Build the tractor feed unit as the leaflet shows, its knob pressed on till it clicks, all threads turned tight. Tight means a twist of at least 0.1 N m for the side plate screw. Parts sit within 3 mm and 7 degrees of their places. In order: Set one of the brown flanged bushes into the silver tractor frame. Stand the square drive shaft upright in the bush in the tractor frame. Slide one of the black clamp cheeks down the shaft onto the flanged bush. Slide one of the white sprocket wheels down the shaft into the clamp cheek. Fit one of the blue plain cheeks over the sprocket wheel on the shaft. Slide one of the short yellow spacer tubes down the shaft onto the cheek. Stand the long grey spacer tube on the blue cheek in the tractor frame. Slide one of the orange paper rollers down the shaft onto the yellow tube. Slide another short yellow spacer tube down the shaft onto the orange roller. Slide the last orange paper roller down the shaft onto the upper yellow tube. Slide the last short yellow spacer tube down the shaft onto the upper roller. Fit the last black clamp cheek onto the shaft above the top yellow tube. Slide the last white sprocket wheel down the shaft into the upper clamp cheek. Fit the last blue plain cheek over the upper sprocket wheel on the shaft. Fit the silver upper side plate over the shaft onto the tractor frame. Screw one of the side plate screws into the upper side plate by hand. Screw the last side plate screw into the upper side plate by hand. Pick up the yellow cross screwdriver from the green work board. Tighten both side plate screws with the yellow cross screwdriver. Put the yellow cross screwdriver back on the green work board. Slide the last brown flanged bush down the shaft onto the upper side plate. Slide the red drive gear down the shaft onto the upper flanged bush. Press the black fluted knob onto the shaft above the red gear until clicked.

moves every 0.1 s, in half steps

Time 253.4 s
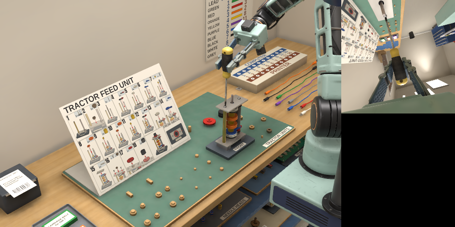C531 R537651572440535428576499435030e601583550

R500508500
hold
hold
hold
R498502499
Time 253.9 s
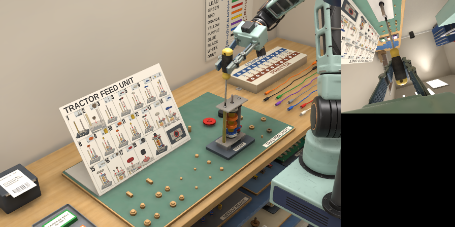C531 R537652572439535428576499435030e601583550

R497502497
hold
R498502499
R500504500
R500506500
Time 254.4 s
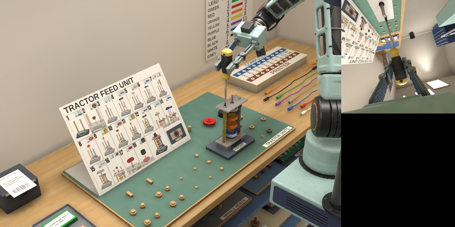C531 R536652572440536429576499435030e601583550

hold
hold
R500508500498504499500
R500508500498508499500
R500506500500514500500
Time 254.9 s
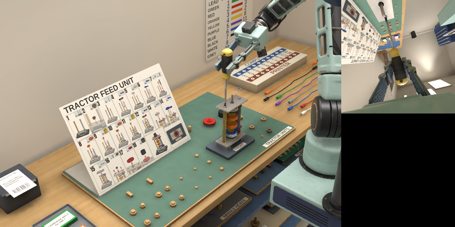C531 R536652572437535431574500432030e601582549

R499506502498518499500
R499506502498522499500
R497506500498526499500
R497506500498528499500
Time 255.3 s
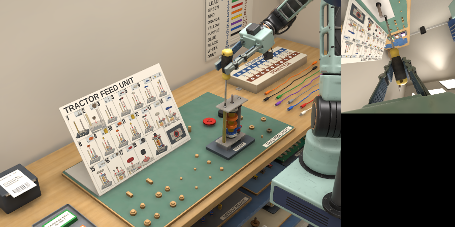C531 R536652572426535443561500420030e603578543

R499506502498530499500
R499506502498528499500
R500504500498530499500
R500504500500530497500
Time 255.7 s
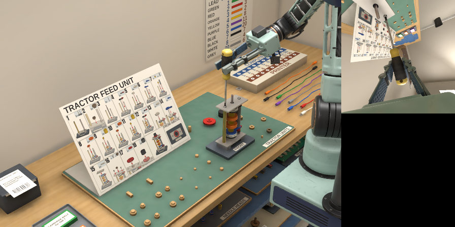C531 R536652572415534460543500410030e604573534

R500504500500530497500
R500504503497530497500
R500504503497528497500
R502504501497518497500
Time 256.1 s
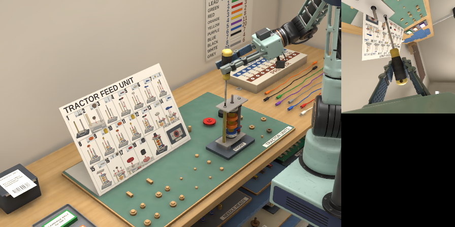C531 R536652572409534477525500403030e603570525

hold
hold
R500504500498498499500
R500504500498494499500
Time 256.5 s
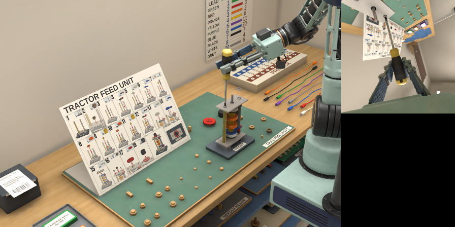C531 R536652573409534476525500403030e603569524

R500498500498494499500
R501494498
R501486498498504499500
R500482500498510499500
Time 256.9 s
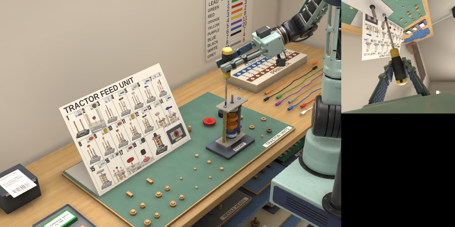C531 R536650573409535476525498403030e603569524

R500484500500508500500
R500486500
hold
hold
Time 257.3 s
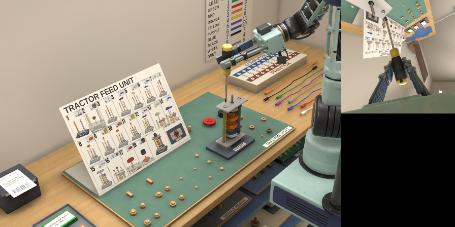C531 R536648573409535478523498403030e602568520

hold
R487492494502498494500
R469490487503496487500
R443512475505492478500
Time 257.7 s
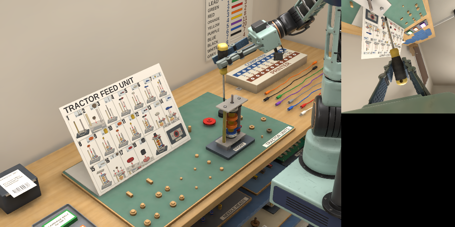C531 R531647571412541477525498403030e600567517

R424540466509488471500
R416560465511484462500
R418572464514482456500
R425580468518482455500
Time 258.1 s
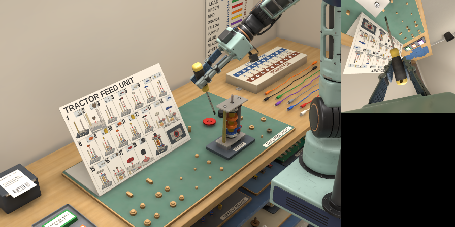C531 R514661563431567471537498407030e595567516

R429582469522482453500
R432584471525480453500
R437588475526480454500
R440592478528480455500
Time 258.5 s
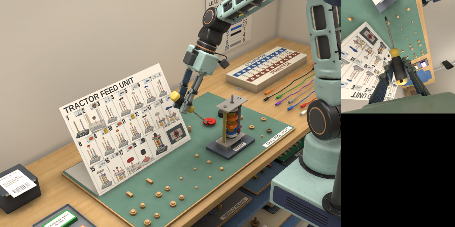C531 R499680557464590477550498414030e585570524

R444594479529480457500
R450596481531480461500
R457602482531480461500
R465608486531482464500
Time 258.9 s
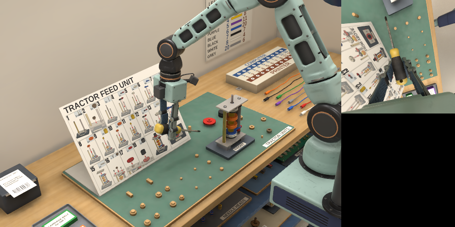C531 R488701553496600495563499422030e561580530

R474608491529482469500e390562490
R485604495526484475500e405564488
R494588500521490481500
R500568500512494489500
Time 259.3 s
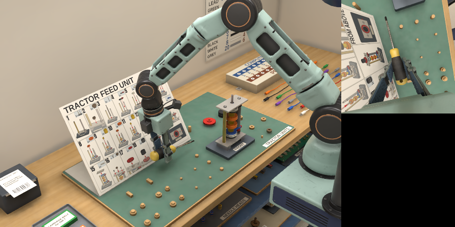C531 R484722552512598512570500429030e540594527

R502544501
R506528502
R504516501
R503508500
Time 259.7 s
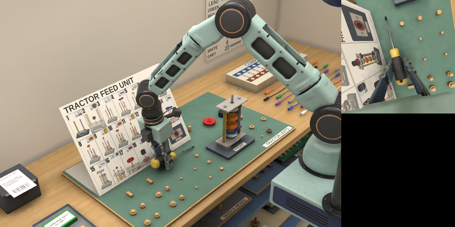C531 R484728552513598513571500429030e536597527

hold
hold
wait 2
R500500500500500500510
R500500500500500500504
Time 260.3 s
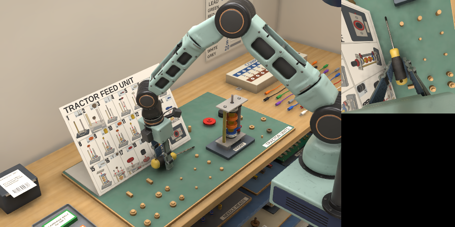C531 R485728552513598513571500429032e536597527

R500500500500500500510
hold
hold
hold
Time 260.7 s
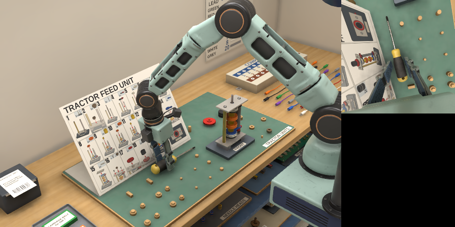C531 R485728552513598513571500429042e536597527

hold
hold
R500480500
R505458497
R523450483
